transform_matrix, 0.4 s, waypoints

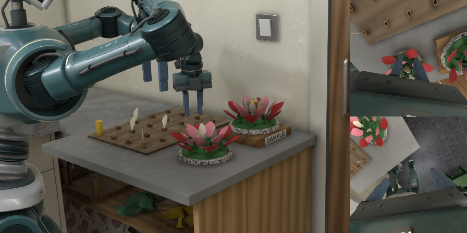R 321 -145 1148, 0 0 -100, 0 -100 0, 110. L 521 101 979, 1 3 -100, 99 -17 0, 29. Base. Camera -133 -1489 1472, 34 90 -28, 93 -37 -6
right matrix: 1.000 -0.001 -0.001 0.321 -0.001 -1.000 0.002 -0.145 -0.001 -0.002 -1.000 1.148; gripper: 0.110
left matrix: 0.167 0.986 0.009 0.521 0.985 -0.168 0.031 0.101 0.032 0.004 -0.999 0.979; gripper: 0.029
base: 0.000 0.000 0.000

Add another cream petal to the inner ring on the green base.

right matrix: 1.000 -0.001 -0.001 0.322 -0.001 -1.000 0.001 -0.144 -0.001 -0.001 -1.000 1.148
left matrix: -0.263 0.943 -0.203 0.514 0.965 0.258 -0.051 0.251 0.005 -0.209 -0.978 0.976; gripper: 0.018
